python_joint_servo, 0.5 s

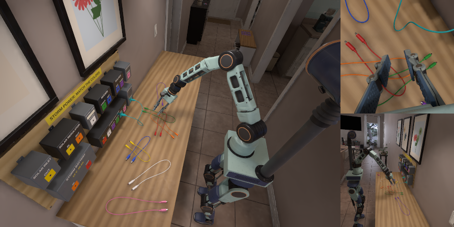R joints 45 39 17 102 33 28 49, 584 -203 136, 46 21 -86, 86 -37 36, 34. Torso joints 443. Base. Camera 335 625 992, 13 -69 -71, -97 -25 7
arm.servo_j([0.786, 0.681, 0.304, 1.776, 0.571, 0.482, 0.847])
arm.gripper.move(0.034)
torso.move(0.443)
base.move(0.000, 0.000, 0.000)

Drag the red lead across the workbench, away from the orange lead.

arm.servo_j([0.529, 0.782, 0.018, 1.509, 0.138, 0.835, 0.898])
